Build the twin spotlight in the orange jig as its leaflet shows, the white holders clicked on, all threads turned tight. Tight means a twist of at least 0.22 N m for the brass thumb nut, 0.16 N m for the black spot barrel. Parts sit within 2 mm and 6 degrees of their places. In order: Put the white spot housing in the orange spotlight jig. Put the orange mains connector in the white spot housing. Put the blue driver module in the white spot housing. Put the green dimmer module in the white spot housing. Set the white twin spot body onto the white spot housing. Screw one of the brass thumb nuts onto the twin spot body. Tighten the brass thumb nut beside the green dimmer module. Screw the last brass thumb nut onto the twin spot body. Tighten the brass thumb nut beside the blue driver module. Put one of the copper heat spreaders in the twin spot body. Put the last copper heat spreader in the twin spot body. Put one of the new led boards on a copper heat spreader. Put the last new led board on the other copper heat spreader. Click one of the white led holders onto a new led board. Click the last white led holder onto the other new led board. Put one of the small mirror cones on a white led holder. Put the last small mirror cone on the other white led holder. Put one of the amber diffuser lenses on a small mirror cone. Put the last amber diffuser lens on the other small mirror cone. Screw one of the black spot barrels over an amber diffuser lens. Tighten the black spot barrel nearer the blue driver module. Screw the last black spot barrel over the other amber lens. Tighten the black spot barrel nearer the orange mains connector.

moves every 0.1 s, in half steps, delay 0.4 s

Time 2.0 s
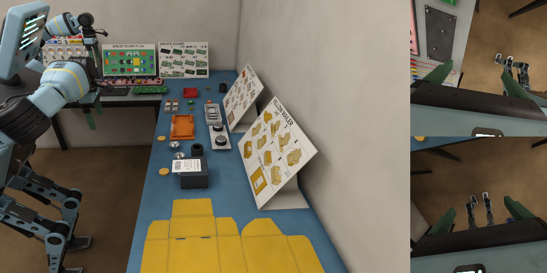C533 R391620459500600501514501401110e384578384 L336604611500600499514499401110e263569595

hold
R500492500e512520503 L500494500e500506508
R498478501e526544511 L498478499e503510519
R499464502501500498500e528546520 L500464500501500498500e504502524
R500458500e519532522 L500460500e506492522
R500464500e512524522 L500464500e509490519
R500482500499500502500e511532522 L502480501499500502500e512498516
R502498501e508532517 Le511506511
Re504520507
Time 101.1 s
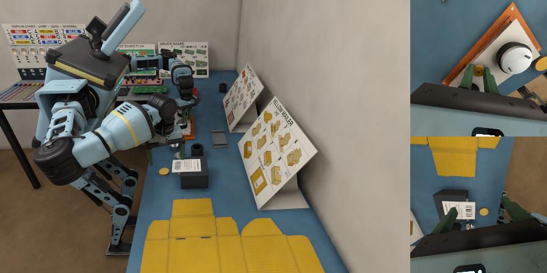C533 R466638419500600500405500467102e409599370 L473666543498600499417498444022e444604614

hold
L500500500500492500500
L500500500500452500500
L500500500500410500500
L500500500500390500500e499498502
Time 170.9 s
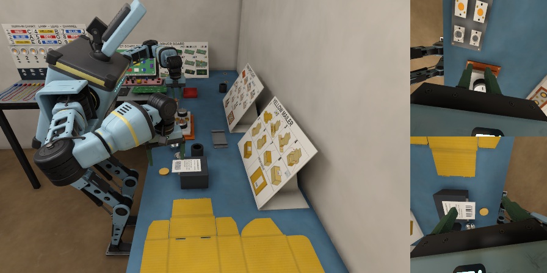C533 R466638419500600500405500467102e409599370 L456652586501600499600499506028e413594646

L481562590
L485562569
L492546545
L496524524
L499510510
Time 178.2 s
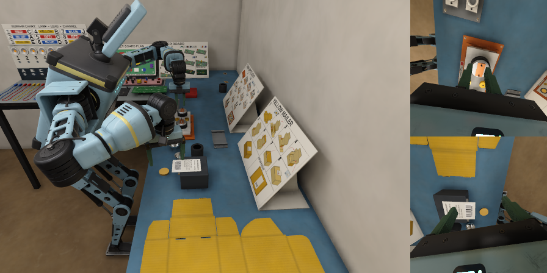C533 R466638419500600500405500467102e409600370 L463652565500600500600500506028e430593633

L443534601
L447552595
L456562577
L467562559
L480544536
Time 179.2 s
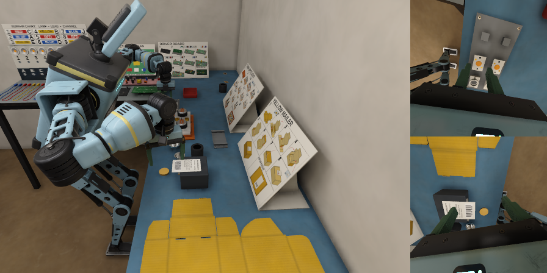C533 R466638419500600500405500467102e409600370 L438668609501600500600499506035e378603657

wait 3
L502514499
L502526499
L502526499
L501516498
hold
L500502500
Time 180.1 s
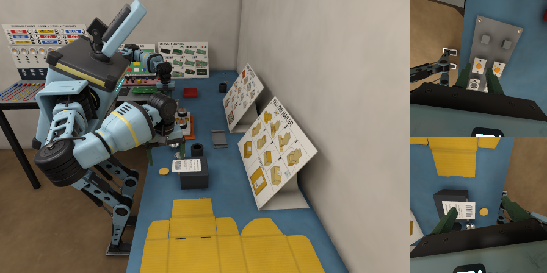C533 R466638419500600500405500467102e409600370 L438670609501600500600499506035e378603657

hold
L500500500500500500465
hold
hold
hold
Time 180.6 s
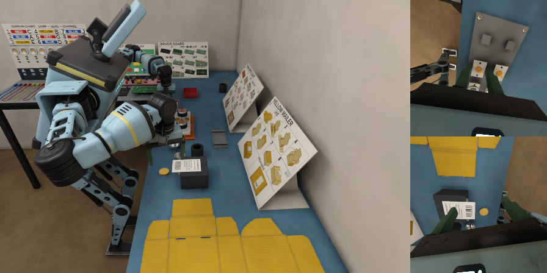C533 R466638419500600500405500467102e409600370 L438674609501600500600499506035e379604657

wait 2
L501478496
L504452486
L514430462499500502500
L526422435e575474490
L535430410e603464479
L539448397e620462464
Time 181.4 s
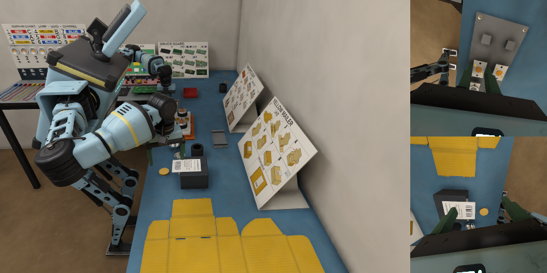C533 R466638419500600500405500467102e409600370 L438672609501600500600499506027e379603657

L541468389e626466449
L542480385
L545490382
L545496382e613484415
L545498382e603484406
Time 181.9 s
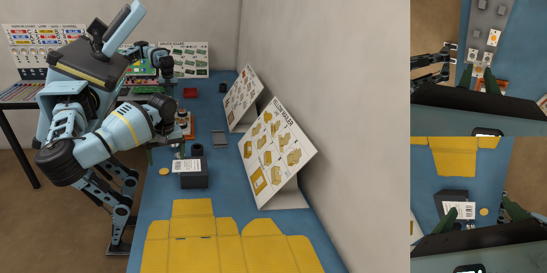C533 R466638419500600500405500467102e409600370 L445654590500600500600500506027e399596653

Re500502500 L542500383e589488402
L542500383e581496394
L544498386e566492396
L538504398
L533500416
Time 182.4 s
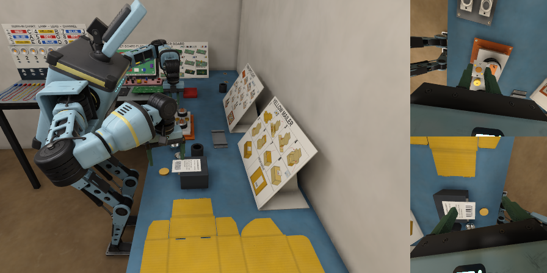C533 R466638419500600500405500467102e409600370 L457651559499600500600501506027e431591631

L518512451
L510510480
L503508497
L502504501
hold
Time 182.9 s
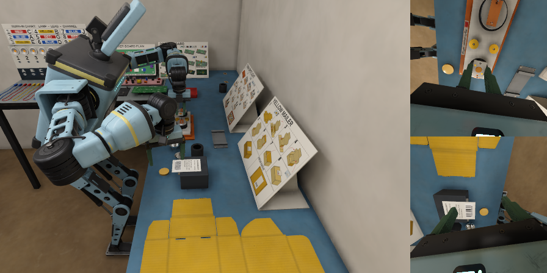C533 R466638419500600500405500467102e409599370 L467652530499600500600501506027e448590605

hold
hold
hold
hold
L497508495
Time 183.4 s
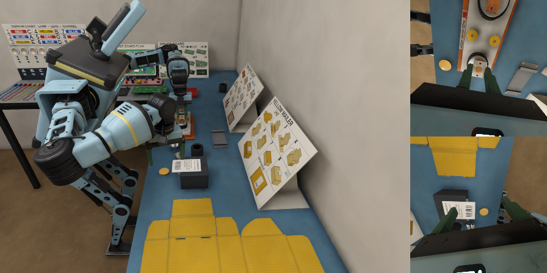C533 R466638419500600500405500467102e409599370 L468653527500600500600500506027e449591602

L498514491
L498514491
L501510496
L500512500
L500512500
L500512500
L500510500
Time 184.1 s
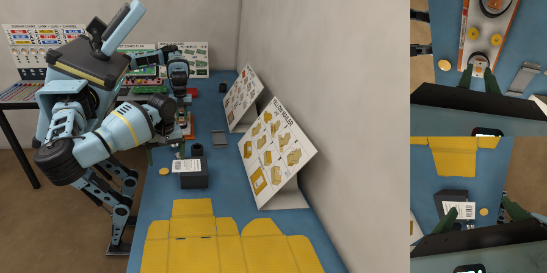C533 R466638419500600500405500467102e409599370 L468655526499600500600501506027e450592601

hold
hold
hold
L500500500500500500510
L500500500500500500508
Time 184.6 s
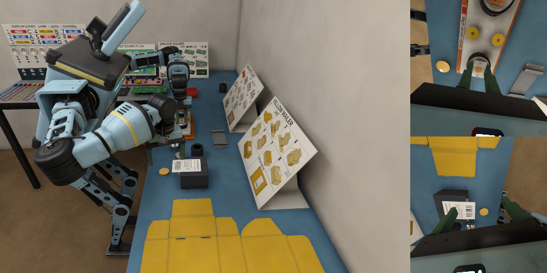C533 R466638419500600500405500467102e409599370 L468658526499600500600501506027e450594601

hold
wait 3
L499478504
L496458514
L490462543
L484480574
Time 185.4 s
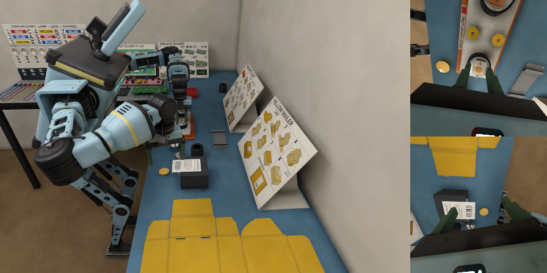C533 R466638419500600500405500467102e409599370 L468658526499600500600501506035e450594601

L478492604e451492596
Re504504501 L474498619
L473500623
L472502623e416508601
L474498624e406502593
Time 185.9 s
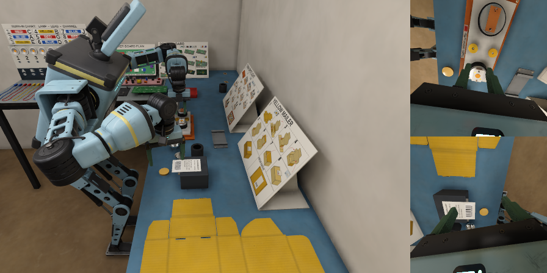C533 R466638419500600500405500467102e409599370 L465651538500600500600500506035e446591610

L472502625e397512588
L472508625e392518578
L473516623502500499500e388522567
L474534617e392528553
L475552605e407530537
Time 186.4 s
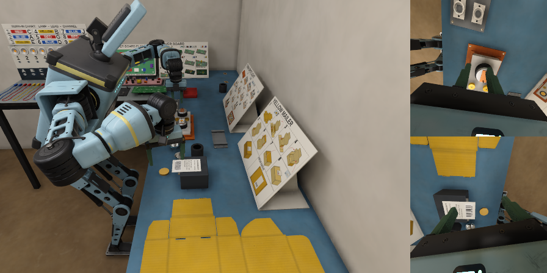C533 R466638419500600500405500467102e409599370 L458651571500600499600500506035e425592638

L480564588
L485562569
L490546545
L494524523
L498510508
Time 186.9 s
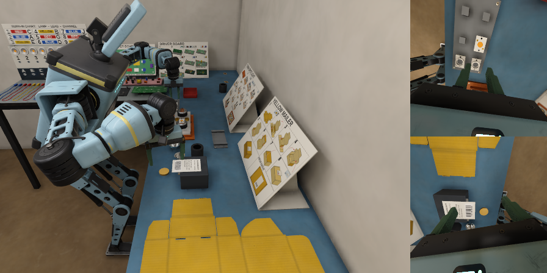C533 R466638419500600500405500467102e409600370 L451660602501600500600499506035e396598654

hold
hold
hold
hold
hold
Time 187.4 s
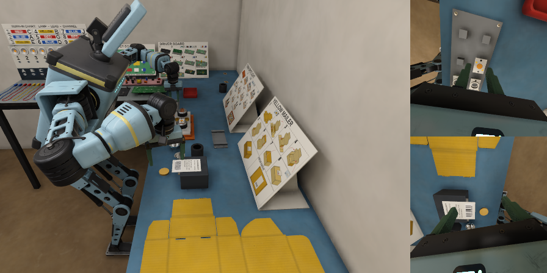C533 R466638419500600500405500467102e409600370 L449669610501600500600499506035e387602656

hold
hold
L502514501
L504526499
L504524499
L502516499
L500508500
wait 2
L500500500500498500465
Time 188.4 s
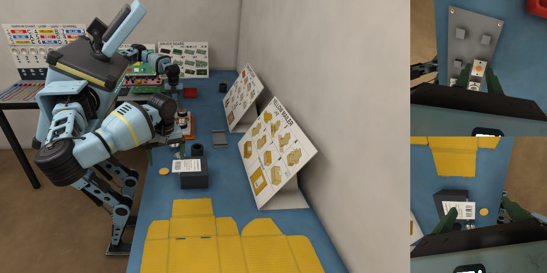C533 R466638419500600500405500467102e409600370 L450673610501600500600499506035e389603656

hold
hold
hold
hold
hold
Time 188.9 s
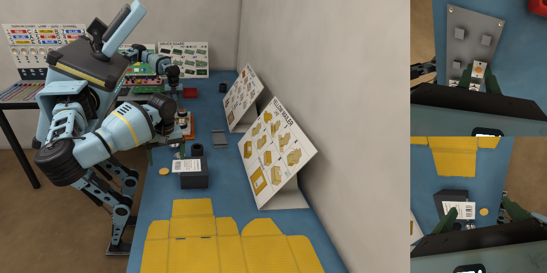C533 R466638419500600500405500467102e409600370 L450674610501600500600499507028e389603656

L501480496
L503458488
L509438467499500502500
L518426443
L526430422e572468478
L529444408499502502500e588464466
L534460399
L535474395
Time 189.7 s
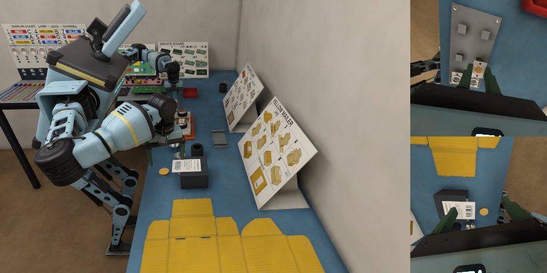C533 R466638419500600500405500467102e409600370 L451666607501600500600499507027e391601655

L533486393
L533492393e592480430
L529498410
L523502432
L513510460
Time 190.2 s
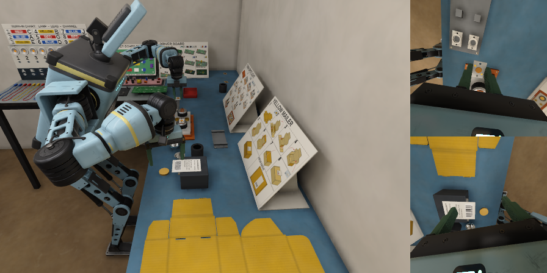C533 R466638419500600500405500467102e409600370 L459652583499600500600501506027e414594645

L506514485
hold
hold
L500500500
hold
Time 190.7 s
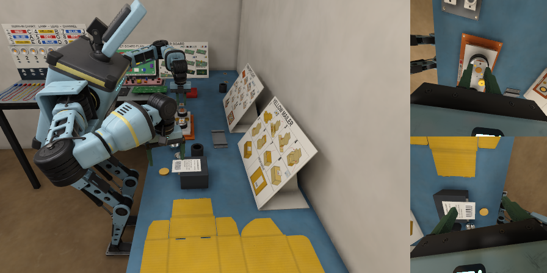C533 R466638419500600500405500467102e409600370 L465652561499600500600501506027e432591631

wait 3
L500508494
L501514488
L503514490
L503512497
L500512500
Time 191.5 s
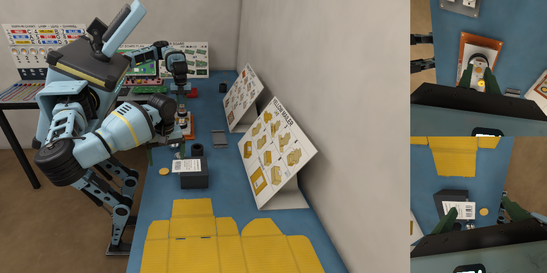C533 R466638419500600500405500467102e409600370 L466653561499600500600501506027e432592631

L498512501
L499512502
L500510500
hold
hold
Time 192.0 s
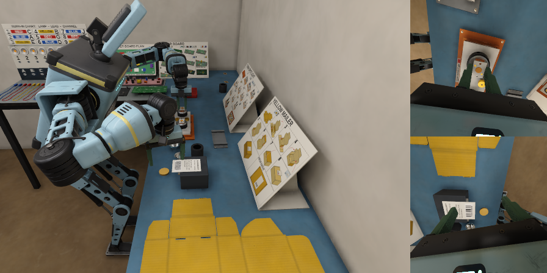C533 R466638419500600500405500467102e409600370 L466657559499600500600501506027e434594629

hold
L500500500500500500510
L500500500500500500508
hold
hold
hold
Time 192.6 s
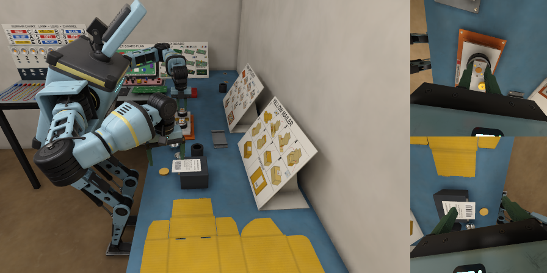C533 R466638419500600500405500467102e409600370 L466659559499600500600501506027e434595629

hold
L497478503
L493456511
L475456532
L453472560e441488556
L436492582501500498500e416496572
L427510592
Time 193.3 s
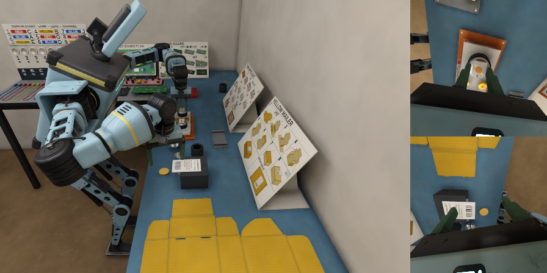C533 R466638419500600500405500467102e409600370 L465657559499600500600501506035e434594630

L427538592
L433562585
L445566572
L455560558
L472544534
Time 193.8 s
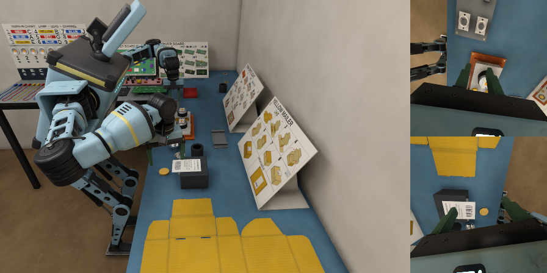C533 R466638419500600500405500467102e409600370 L453651576501600500600499506035e416592644

L488528515
L497512503
L500504500
hold
hold
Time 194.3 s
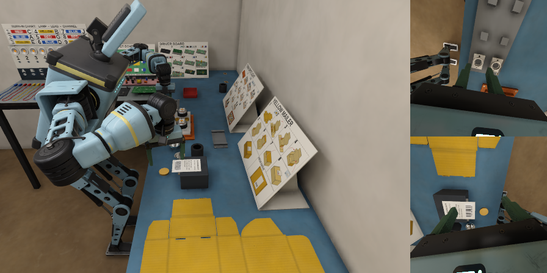C533 R466638419500600500405500467102e409600370 L439667593501600500600499506035e393601655

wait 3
L502518501
L502534501
L499532502
L499520502
L500510500
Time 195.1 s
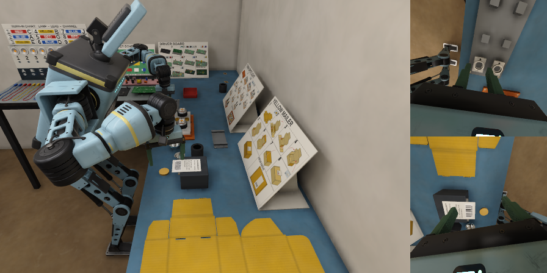C533 R466638419500600500405500467102e409600370 L438668594501600500600499506035e392602655

hold
hold
L500500500500500500465
hold
hold
